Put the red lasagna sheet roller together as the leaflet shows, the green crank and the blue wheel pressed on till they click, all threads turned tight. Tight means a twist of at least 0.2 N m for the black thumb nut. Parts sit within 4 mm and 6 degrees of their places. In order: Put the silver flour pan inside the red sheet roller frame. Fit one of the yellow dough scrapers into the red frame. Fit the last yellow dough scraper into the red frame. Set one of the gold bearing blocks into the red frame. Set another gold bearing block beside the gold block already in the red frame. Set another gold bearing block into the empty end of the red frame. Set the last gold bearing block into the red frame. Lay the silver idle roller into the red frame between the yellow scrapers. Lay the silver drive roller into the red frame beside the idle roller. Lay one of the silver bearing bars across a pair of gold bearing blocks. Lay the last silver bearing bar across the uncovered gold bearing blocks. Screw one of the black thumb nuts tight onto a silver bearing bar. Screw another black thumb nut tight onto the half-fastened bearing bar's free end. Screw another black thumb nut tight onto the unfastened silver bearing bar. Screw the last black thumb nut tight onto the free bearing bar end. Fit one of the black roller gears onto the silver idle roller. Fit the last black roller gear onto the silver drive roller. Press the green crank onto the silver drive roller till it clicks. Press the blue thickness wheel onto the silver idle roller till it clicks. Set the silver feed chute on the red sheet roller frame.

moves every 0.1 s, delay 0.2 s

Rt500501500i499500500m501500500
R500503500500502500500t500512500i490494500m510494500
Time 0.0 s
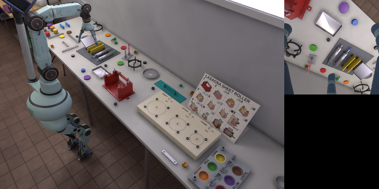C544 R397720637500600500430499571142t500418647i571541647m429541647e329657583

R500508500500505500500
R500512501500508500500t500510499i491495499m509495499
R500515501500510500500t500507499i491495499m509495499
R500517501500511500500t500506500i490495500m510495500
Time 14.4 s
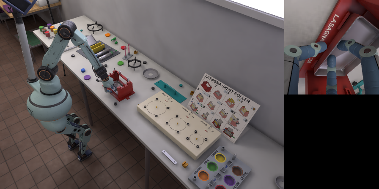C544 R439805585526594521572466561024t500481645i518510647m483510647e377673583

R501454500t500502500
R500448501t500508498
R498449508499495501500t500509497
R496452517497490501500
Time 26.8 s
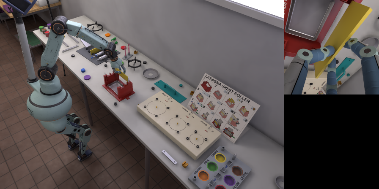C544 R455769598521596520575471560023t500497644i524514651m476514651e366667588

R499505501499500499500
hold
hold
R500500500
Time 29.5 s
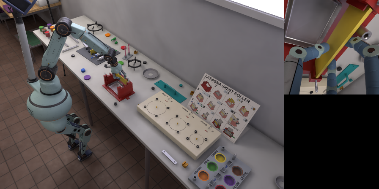C544 R455782598523596518574471560037t500487646i528517650m471517651e371670589

hold
Ri499499498m501499498
Ri498499498m502499498
Rm502499498
R500497500m501499499
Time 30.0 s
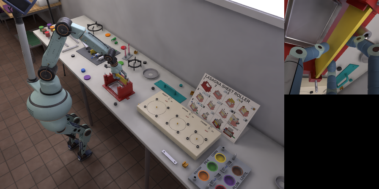C544 R455782598523596518574471560041t500486646i531518648m469518648e371670589

R500483501500498500500
R499468503500496500500
R494460512500491501500
R490459523500487501500
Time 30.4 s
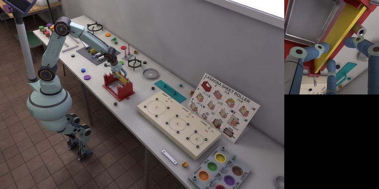C544 R455777599523596518573471562039t500486646i529517647m470517647e369669589

R485467534500485501500
R480477542500485501500
R478486547500484501500
R477492548500484502500
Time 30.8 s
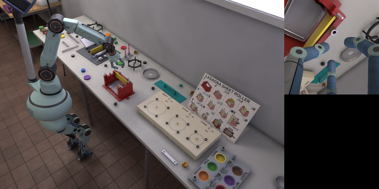C544 R449762610518596522560472575039t500486646i529517647m470517647e361665590

R477497548500485501500
R477499549500485501500
R476500549500484501500
R476500549500484501500
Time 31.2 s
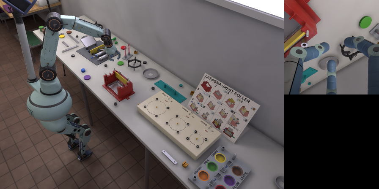C544 R439759632511596524541473587039t500486646i530517647m470517647e356664594

R477500550501485501500
R477500549501485501500
R477500548500485501500
R477501548500485501500
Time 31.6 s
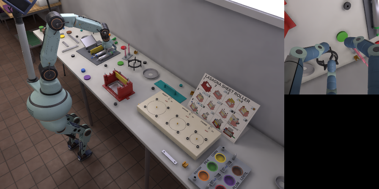C544 R429758654504597526520474595039t500486646i530517647m470517647e355665599

R477500550501484500500
R477500549501485500500
R476500549500485500500
R477500549500485500500
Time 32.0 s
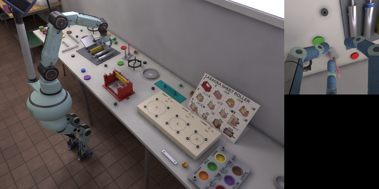C544 R419758675498597525497475597039t500486646i530517647m470517647e357668606

R477500549501485500500
R476501549501485501500
R477502549500485501500
R477504550500484500500
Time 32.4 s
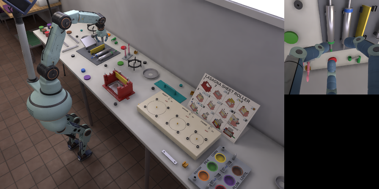C544 R408758697492597524475475594039t500486646i530517647m470517647e359673617

R477508549501484499500
R478513546501485499500
R480524541501485500500
R484535533501485500500
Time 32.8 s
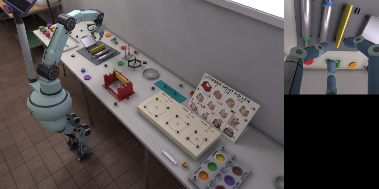C544 R398761719488597521454476585039t500486646i530517647m470517647e361683631

R490544520501486500500
R494547509501487500500
R496539504501491499500
R496530503
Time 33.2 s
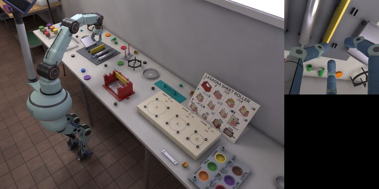C544 R392777731483597518436476573039t500486646i530517647m470517647e363696644

R497515502500499500500
hold
R500500500
hold
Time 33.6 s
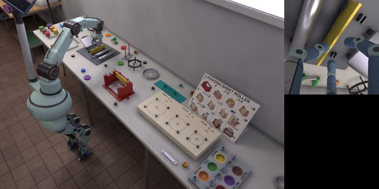C544 R391788732483597517431476569039t500486646i530517647m470517647e364701647

R500501500
R498505499
R497510498
R496514500
R496518502
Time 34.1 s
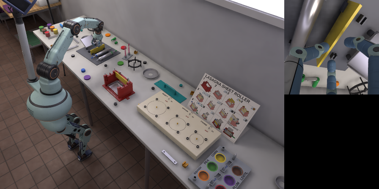C544 R390789732483597517432476569039t500486646i530517647m470517647e364701647

R497516503
R498512503
R499506501
R500502500
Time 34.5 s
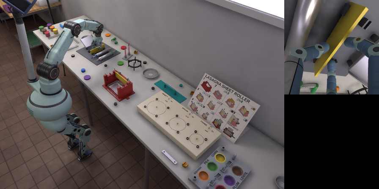C544 R389796733483597517432476569039t500486646i530517647m470517647e364704649

hold
hold
Rt500511496i496497501m504498501
hold
Rt500511496i496498501m504498501
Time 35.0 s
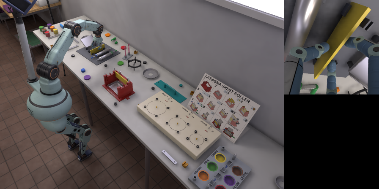C544 R389797733483597517432476569038t500487646i529517647m471517647e364705650

Rt500507497i496498501m504498501
Rt500509497i496497501m504497501
Rt500509497m504496501
Ri497495501m503495501
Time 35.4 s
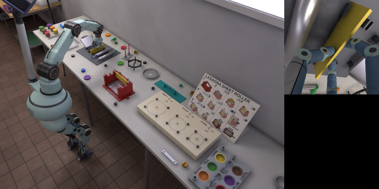C544 R389797733483597517432476569026t500498643i526516648m474516649e364705650

Rt500508496i497494501m503494501
Rt500508495i497492500m504492500
hold
hold
hold
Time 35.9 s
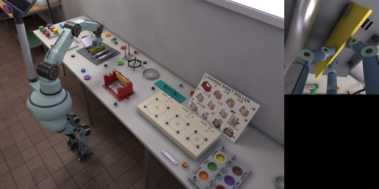C544 R389797733483597517432476569024t500499644i525516651m475516651e364704649

R500484500500501500500
R500467499500503500500
R503455492500507500500
R506453483500512500500
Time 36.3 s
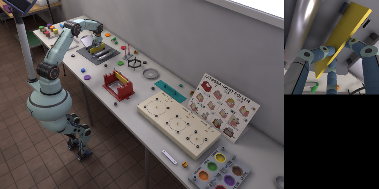C544 R389792733483597517433476570024t500499644i525515651m476515651e363703649

R510459472499515501500
R513466462499516501500
R515476455499515501500
R516483452499515500500
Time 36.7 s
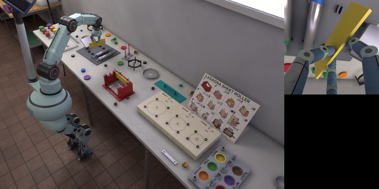C544 R392774723486597520447476581024t500499644i525515651m476515651e361690640

R517487450499515500500
R517490450500515500500
R518493449500515501500
R517494449499515501500
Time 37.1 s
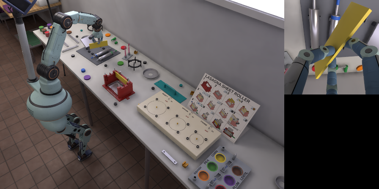C544 R399767702491597523467476591024t500499644i525515651m476515651e359676624

R517494450499515500500
R517493449499515500500
R517493449499515500500
R518493450499515500500
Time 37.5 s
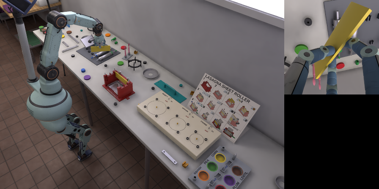C544 R406764680495597525489475596024t500499644i525515651m476515651e355668609

R518493450499515500500
R517494450499515499500
R517494449499516499500
R517494450500516500500
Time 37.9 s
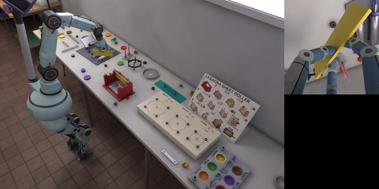C544 R414761657501597525512475596024t500499644i525515651m476515651e349663599

R517493450500515500500
R518493449499515499500
R518494449499515499500
R518494450500515499500
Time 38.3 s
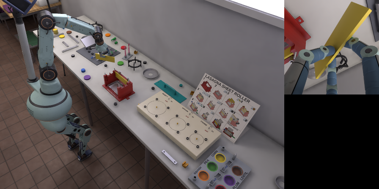C544 R421758635507597525534474590024t500499644i525515651m476515651e344660592

R517494450500516499500
R517494450499515499500
R518495449499515499500
R518497450500515499500
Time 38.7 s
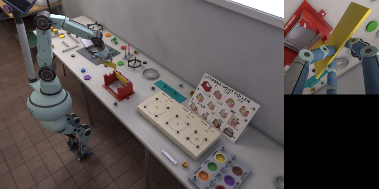C544 R428755612514596523554473580024t500499644i525515651m476515651e341659589

R517500452500515499500
R516505456500514499500
R511513471499509499500
R505519487499505499500
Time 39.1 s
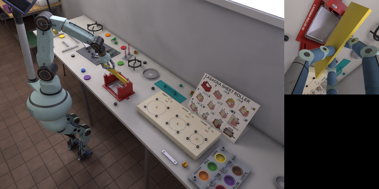C544 R436755590520596520570472566024t500499644i525515651m476515651e344660587

R501514497
hold
hold
R500500500
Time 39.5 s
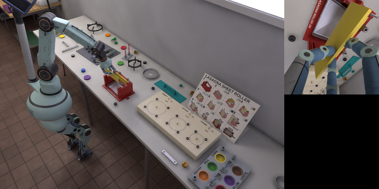C544 R438761585522596518574471561024t500499644i525515651m476515651e348661586

R500501500
R499506500
R499512500500500498500
R498515500
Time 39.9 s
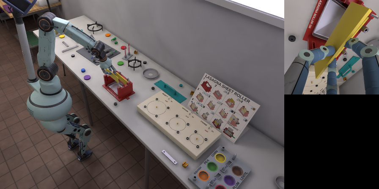C544 R438761585522596518574471561024t500499644i525515651m476515651e348661586

R498513499500500498500
R499509500
R499505500
R500504500
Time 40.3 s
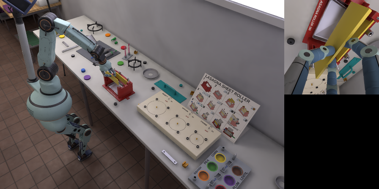C544 R437767584525595518573469561024t500499644i525515651m476515651e349661586

R500504500
R499503501
R498501502
hold
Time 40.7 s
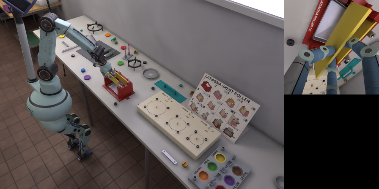C544 R437769585525595518573469561024t500499644i525515651m476515651e350661586

R500501500
R500503499501500501500
R500504499502500502500
R501505499
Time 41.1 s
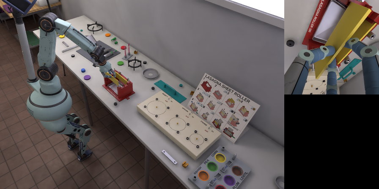C544 R437769585525595518573469561024t500499644i525515651m476515651e350661586

R501505499
R500503500
hold
hold
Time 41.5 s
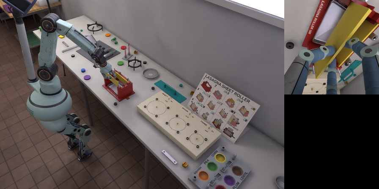C544 R437771584523595520574469560024t500499644i525515651m476515651e353662585

hold
R500502500501500500500
R501505499
R500511499
R500517500
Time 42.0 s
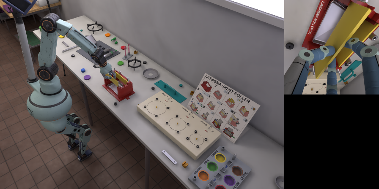C544 R437772585524595520574469560024t500499644i525515651m476515651e353662585

R500518500
R500516500
R499513500
R499509500
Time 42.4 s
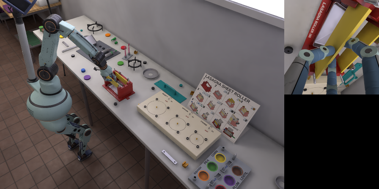C544 R437778584524595521574469560024t500499644i525515651m476515651e357663585

R500505500
hold
hold
hold
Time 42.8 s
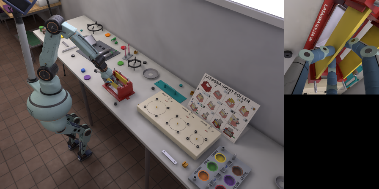C544 R437783584523595521574469560024t500499644i525515651m476515651e360664585

Rt500486506i503502500m497502500
Rt500484507i505503500m495503500
Rt500483507i506503500m494503500
Rt500489503i503501500m497501500
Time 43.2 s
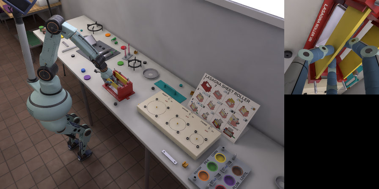C544 R437783584524595521574469560029t500493647i526516651m475516651e360664585

Rt500495500i501500499m498501499
Rt500499499i502501499m497501499
Rt500503498i503501499m496502499
Rt500505497i502501498m497501498
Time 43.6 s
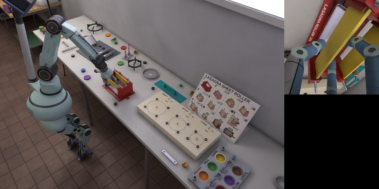C544 R437783584524595521574469560044t500479652i530518651m470518651e360664585

Rt500505497
Rt500505497i499500498m500499498
Ri498499498m502499498
Rm503498498
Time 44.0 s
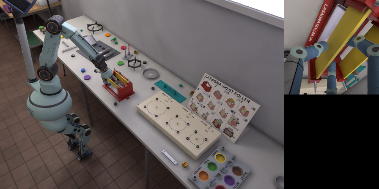C544 R437783584524595521574469560044t500484648i532518649m467519649e360664585

hold
R500497500
R500484501
R500471505m501499499
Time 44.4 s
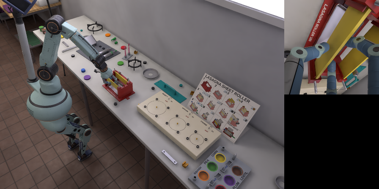C544 R437782584524595521574469560039t500487647i530518647m470517647e360664585

R501465518500498500500
R503467531500497500500
R505476541499497500500
R505484548499497499500m499501501
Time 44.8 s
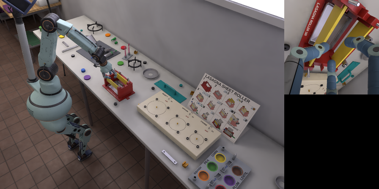C544 R438770590523595521573469561038t500487647i530517647m471516646e353662586

R504491551500497499500
R504494552500497499500
R505497552500497499500
R505498551500497500500
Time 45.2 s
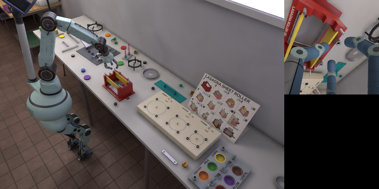C544 R440764611523595520570469565039t500487647i530517647m470517647e350661590

R504499552500497500500
R504499553500497499500
R504498553500497499500
R504498552500497499500
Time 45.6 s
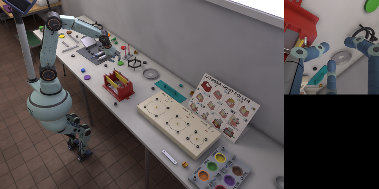C544 R442763633523595519567470568039t500487647i530517647m470517647e354663594

R504499551500497499500
R505499552500497500500
R505498552500497500500
R504498552500497499500
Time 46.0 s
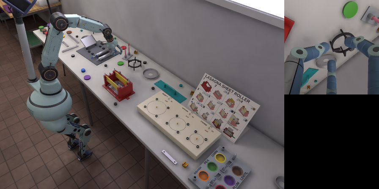C544 R444762656523595519564470571039t500487647i530517647m470517647e360668602

R504499552500497499500
R504499552500497499500
R504499552499497499500
R504499551499497499500
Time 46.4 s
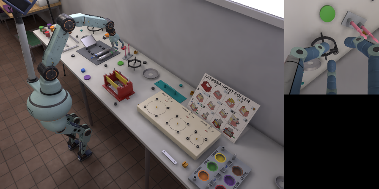C544 R446761679522596519560471574039t500487647i530517647m470517647e367675613

R505499550500497499500
R504499546
R503499538500498499500
R503499529
